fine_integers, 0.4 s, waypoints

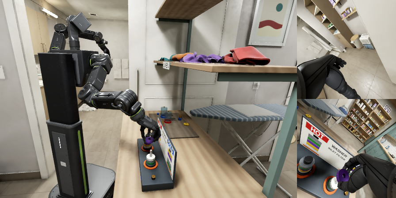R -250 -644 159, 1 0 -100, 33 -95 0, 29, tips 13 16 104, 21 58 105, 5 57 105, -8 35 47, -18 35 43. L 472 32 493, 0 0 -100, -100 0 0, 81, tips 13 10 103, 18 -89 104, 3 -90 105, -11 -90 102, -24 -88 86. Base. Camera -781 -802 493, 92 29 -27, 31 -95 2
-25018,-64432,15931,30971,5179,187,2942,1296,1563,10447,2055,5799,10525,527,5731,10519,-809,3547,4713,-1825,3516,4271,47171,3170,49304,-22227,22195,27,8060,1265,1035,10330,1773,-8904,10425,333,-8954,10525,-1053,-9011,10210,-2366,-8788,8574,0,0,0

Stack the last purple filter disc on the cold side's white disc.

-26216,-65424,15809,31062,4916,5,1448,1482,3832,9845,1898,4748,10237,481,4561,10047,-822,3472,4784,-1798,3519,4262,47180,3196,49301,-22225,22188,39,8060,1265,1035,10330,1773,-8904,10425,334,-8954,10524,-1053,-9010,10210,-2366,-8788,8574,-19,1,-2
